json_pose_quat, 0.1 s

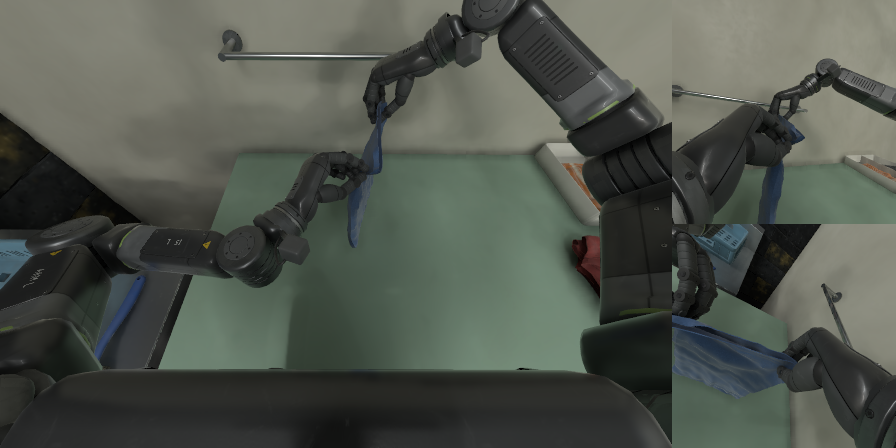R 533 -93 301, 4 10 -99, 30 95 11, 0, tips 15 46 121, 20 58 125, 4 55 125, -13 51 122, -28 53 109. L 370 -43 291, 41 -84 -36, -77 -11 -63, 0, tips 16 -47 122, 21 -59 126, 4 -53 124, -13 -51 121, -27 -53 110. Base. Head 0 54. Camera 84 0 573, 55 0 -83, 0 -100 0
{"right": {"position": [0.533, -0.093, 0.301], "rotation": [0.011, 0.152, 0.987, 0.055], "gripper": 0.000, "thumb": [0.015, 0.046, 0.121], "index": [0.020, 0.058, 0.125], "middle": [0.004, 0.055, 0.125], "ring": [-0.013, 0.051, 0.122], "little": [-0.028, 0.053, 0.109]}, "left": {"position": [0.370, -0.043, 0.291], "rotation": [0.107, 0.492, -0.660, 0.557], "gripper": 0.000, "thumb": [0.016, -0.047, 0.122], "index": [0.021, -0.059, 0.126], "middle": [0.004, -0.053, 0.124], "ring": [-0.013, -0.051, 0.121], "little": [-0.027, -0.053, 0.110]}, "base": [0.000, 0.000, 0.000], "head": [0.001, 0.948]}

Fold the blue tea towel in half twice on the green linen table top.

{"right": {"position": [0.527, -0.105, 0.302], "rotation": [0.014, 0.200, 0.979, 0.050], "thumb": [0.019, 0.066, 0.111], "index": [0.020, 0.041, 0.119], "middle": [0.004, 0.048, 0.121], "ring": [-0.013, 0.052, 0.122]}, "left": {"position": [0.371, -0.038, 0.291], "rotation": [0.105, 0.478, -0.676, 0.551], "thumb": [0.019, -0.067, 0.111], "index": [0.020, -0.042, 0.119], "middle": [0.004, -0.047, 0.121], "ring": [-0.013, -0.052, 0.121], "little": [-0.027, -0.054, 0.110]}, "head": [-0.001, 0.948]}
